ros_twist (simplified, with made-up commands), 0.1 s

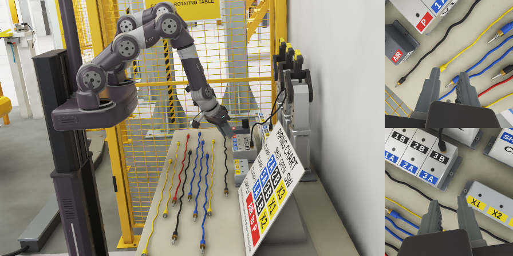R 520 -24 153, 39 31 -86, 62 -79 -1, 25. L 446 198 165, 22 15 -96, -80 -54 -26, 25. Base. Camera 521 -1586 702, -8 95 -31, 99 6 -8

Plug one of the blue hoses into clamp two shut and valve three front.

right_twist: {linear: {x: -0.069, y: -0.150, z: -0.025}, angular: {x: -0.44, y: 0.22, z: 0.31}}
right_gripper: {position: 0.025}
left_twist: {linear: {x: -0.043, y: 0.031, z: -0.077}, angular: {x: 0.49, y: 0.32, z: -0.39}}
left_gripper: {position: 0.025}
cmd_vel: {linear: {x: 0.000, y: 0.000}, angular: {z: 0.00}}
